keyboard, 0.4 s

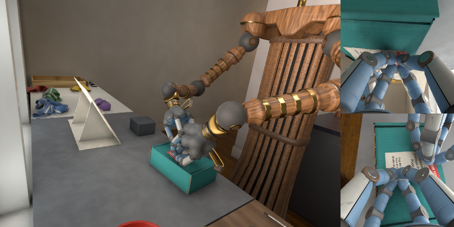R 107 362 751, 34 70 -63, -91 42 -3, 2, tips 0 -10 179, 11 0 179, 0 11 179, -12 0 179. L 78 361 664, -39 76 51, -17 49 -85, 6, tips 0 12 177, 14 -1 179, 0 -14 179, -14 0 179. Base. Camera 1323, 3 29 96, 99 -11 0

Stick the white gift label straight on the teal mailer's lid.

R> x2 L> d22 r2 w17 z5
